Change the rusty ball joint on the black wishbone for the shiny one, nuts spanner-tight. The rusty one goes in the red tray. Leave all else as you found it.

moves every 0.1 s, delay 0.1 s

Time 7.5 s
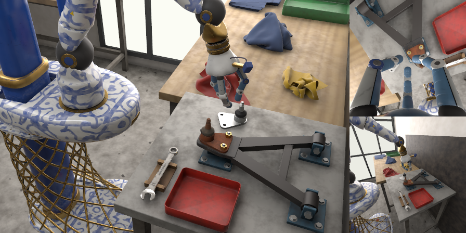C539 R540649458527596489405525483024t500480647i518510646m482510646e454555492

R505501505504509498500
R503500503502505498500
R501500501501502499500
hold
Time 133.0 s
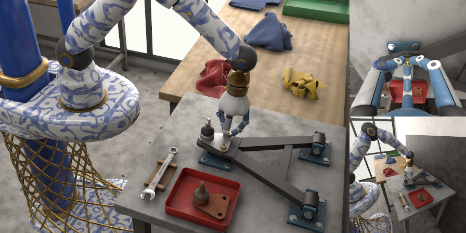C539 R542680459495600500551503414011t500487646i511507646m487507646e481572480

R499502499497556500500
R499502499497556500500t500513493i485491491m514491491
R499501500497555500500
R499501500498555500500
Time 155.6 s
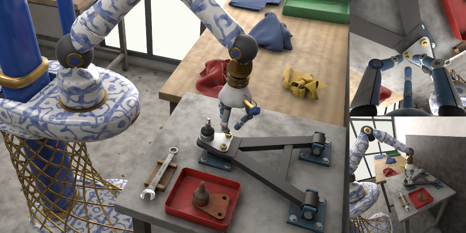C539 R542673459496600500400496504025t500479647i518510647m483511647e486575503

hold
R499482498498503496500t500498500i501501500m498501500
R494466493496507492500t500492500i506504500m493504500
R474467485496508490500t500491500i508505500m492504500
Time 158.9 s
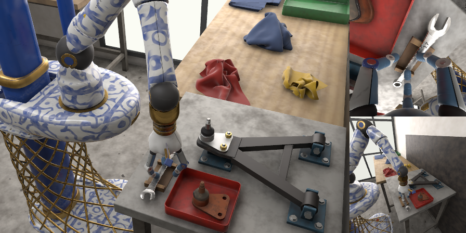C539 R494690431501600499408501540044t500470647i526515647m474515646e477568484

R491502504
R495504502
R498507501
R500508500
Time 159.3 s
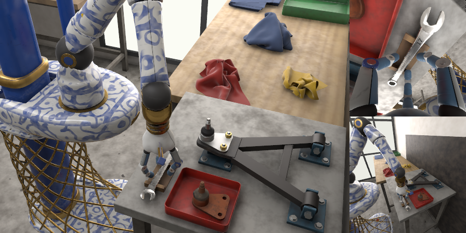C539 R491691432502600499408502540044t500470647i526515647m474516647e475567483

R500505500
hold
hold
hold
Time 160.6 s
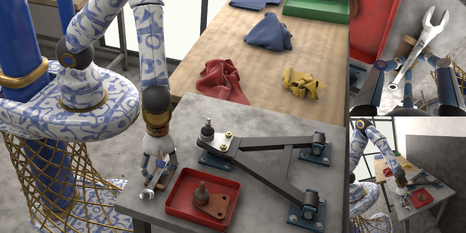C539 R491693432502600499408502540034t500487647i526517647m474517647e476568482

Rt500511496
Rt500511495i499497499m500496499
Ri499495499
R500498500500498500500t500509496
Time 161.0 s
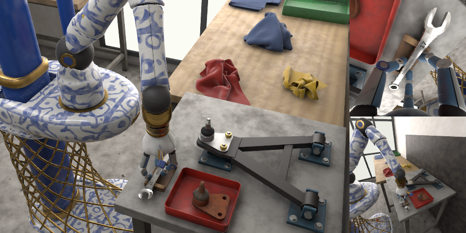C539 R491693432502600499408502540034t500490647i526519647m474519647e476568482

R500488500500491500500
R500477500500481500500
R500474500500470500500
R500475500499462500500
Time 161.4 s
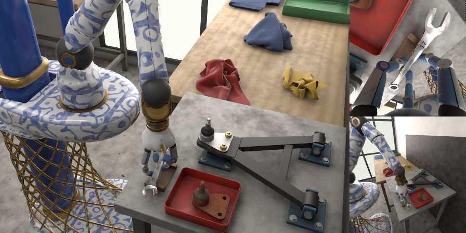C539 R491687432502600499402502521034t500490647i526519647m474519647e473565484

R501477500499459501500
R500477499499459501500
R500477499500459501500
R500477500500458500500
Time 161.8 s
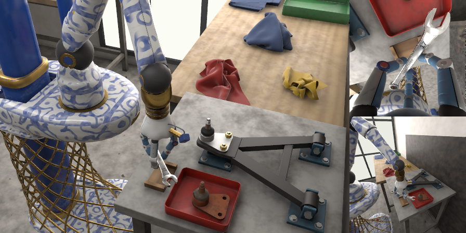C539 R491677432502600499408501461034t500490647i526519647m474519647e463559485

R501477501500458500500
R501477500500459500500
R500477499500459501500
R500478500499459501500
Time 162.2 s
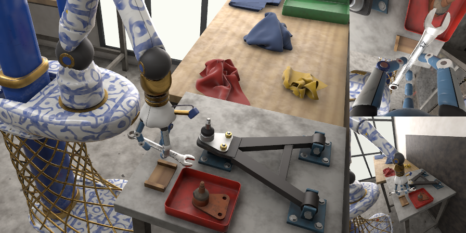C539 R491667432502600500447501415034t500490647i526519647m474519647e454555485

R502479501499458500500
R503481503500458500500
R505486506500459500500
R508489509500459500500
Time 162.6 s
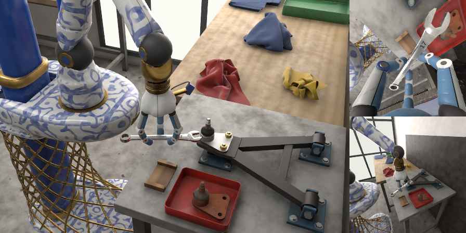C539 R492659433502600500507500400034t500490647i526519647m474519647e447553486

R511493512500458500500
R514497514500458500500
R515499516499458500500
R515500517499459500500
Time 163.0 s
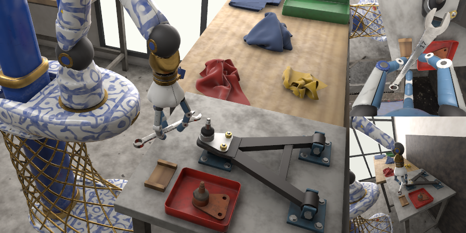C539 R497657438502600500564499423034t500490647i526519647m474519647e446553487

R515500517500459500500
R515500516500459500500
R515500516500458500500
R515500517500458500500
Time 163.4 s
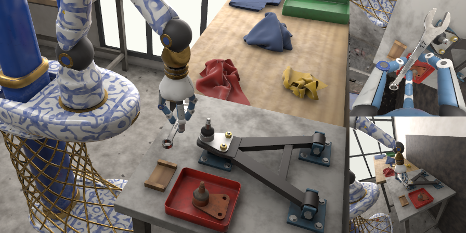C539 R503657445501600500596499474034t500490647i526519647m474519647e447553487

R515500517500459499500
R515500517500459499500
R515499516500458499500
R515499516500458499500
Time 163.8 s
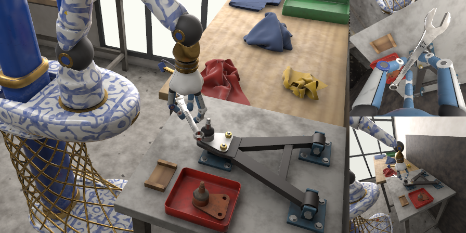C539 R510657453501600501594498535034t500490647i526519647m474519647e449553488

R515500517500459499500
R515500517499459499500
R515500517499458499500
R515500516500458499500
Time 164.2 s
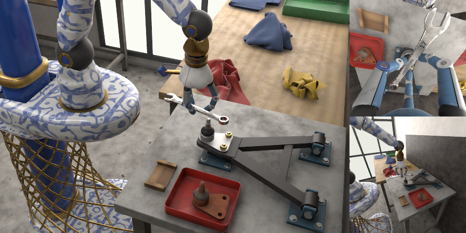C539 R516657460502600501556498583034t500490647i526519647m474519647e451554488

R515500516500458499500
R515499517500459499500
R515499517499459499500
R515500516499458499500
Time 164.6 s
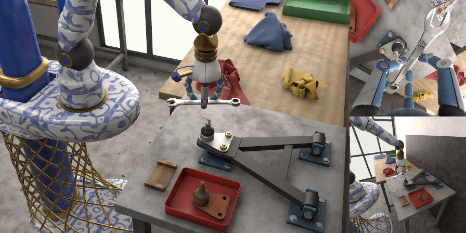C539 R523657467502600502498499600034t500490647i526519647m474519647e454555487

R515500516500458499500
R515500517500459499500e510504501
R515499517500459499500
R515499517499458499500
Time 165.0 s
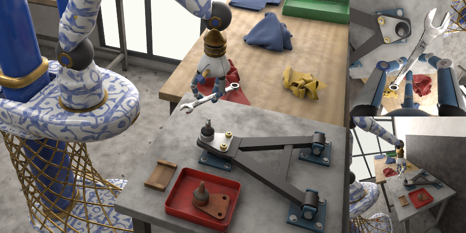C539 R529657474501600502440499580034t500490647i526519647m474519647e458557487

R515500516499458499500
R514500516500460499500
R511501513500465499500
R509502510500471499500e505506481
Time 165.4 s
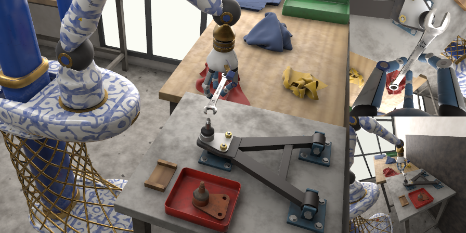C539 R536657481501600502405500532034t500490647i526519647m474519647e462559486

R507504509501474499500e505510463
R508513507501479498500e508514463
R507526507501485498500e514517473
R505536506500492499500e518519479
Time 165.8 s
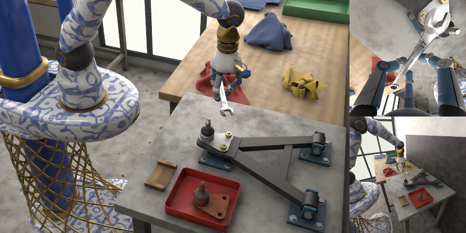C539 R539662484501600502400502497034t500490647i526519647m474519647e465563475

R502539503500497500500e518519480
R499528501e512514486
R499511501e504505494
R499501500
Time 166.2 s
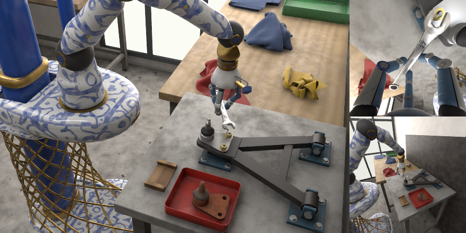C539 R540676485501600502400501492034t500490647i526519647m474519647e472570467

hold
hold
hold
R496500504499500500500
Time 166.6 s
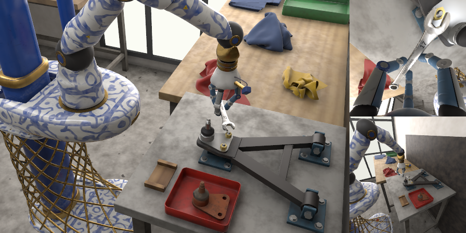C539 R540676485501600502400502492034t500490647i526519647m474519647e472570466

R493503507498499500500
R494506507
R497509504
R499509501
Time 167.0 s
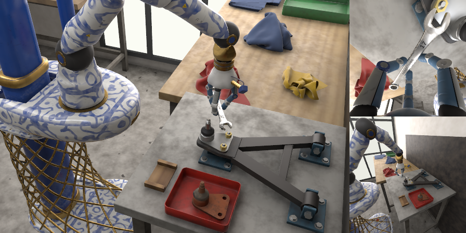C539 R538678487501600500400501491034t500490647i526519647m474519647e472570468

R500507499
R501504498
R501501497
R501500496
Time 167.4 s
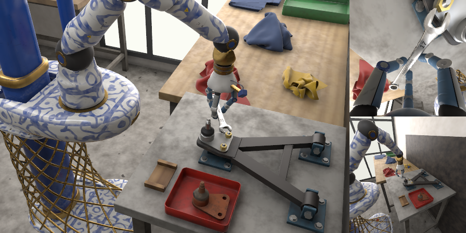C539 R538681487501600500400501491034t500490647i526519647m474519647e474571467

R501500494
R499500494499497500500
R497499494499495500500e497501493
R500499497500499500500e498503492
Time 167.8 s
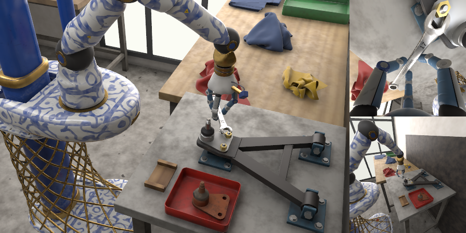C539 R538681485501600500401501488034t500490647i525519647m473519647e474571467

R505499498500504500500e502505494
R508499497500506500500
R506499497500506500500
R502499498500502499500
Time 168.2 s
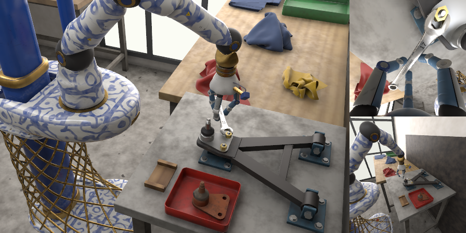C539 R540681484501600500400501494034t500490647i525520647m473519647e474573464

R497499498500496499500
R495499497500493500500
R496500496500494500500e497502492
R499500496500499500500e499504492
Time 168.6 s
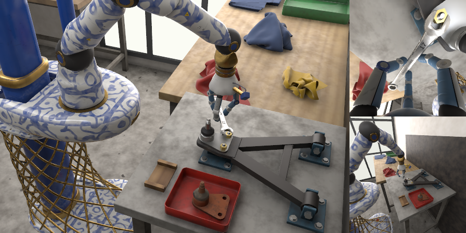C539 R539681484502600500401502489034t500490647i525520647m472519647e474573463

R503500497500504500500e502505494
R506499497499506500500
R506499498500506500500
R501499499500501500500
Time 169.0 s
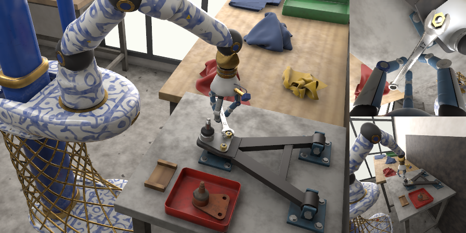C539 R540681482502600500400502494034t500490647i525520647m473519647e474574461

R497500499500496500500
R497499500
hold
hold
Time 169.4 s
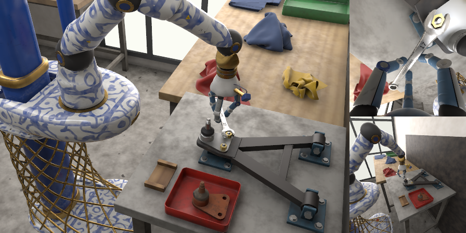C539 R540681482502600500400502491034t500490647i525519647m473519647e474575461

R500500500
R501500500500501500500
R505500500500507500500
R510499500500513500500
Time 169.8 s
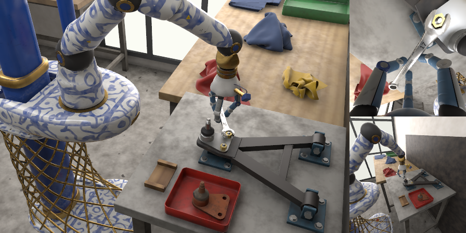C539 R540681482502600500400502493034t500490647i525519647m473519647e474575461

R513499500500516500500
R514499499500516500500
R515500498500516500500
R515500497500516500500
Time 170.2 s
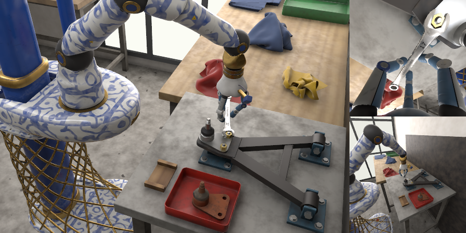C539 R546681482501600500401501516034t500491647i526520647m473520647e477576463

R514500496500516500500
R513499495499514500500
R508499497499509500500
hold
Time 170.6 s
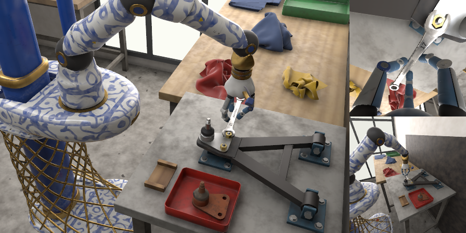C539 R551681481501600499407501537034t500491647i526521647m473521647e481579465

R501499499
R501499499500500499500
hold
hold
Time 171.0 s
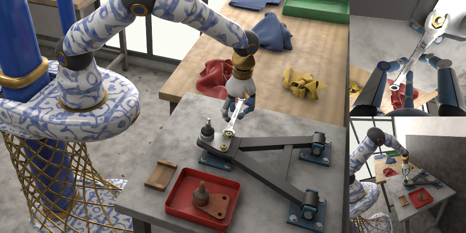C539 R551681480501600499408501539034t500492647i526521647m473521647e481579465

Rt500495499
hold
Rt500495499
Rt500495499
Rt500494499
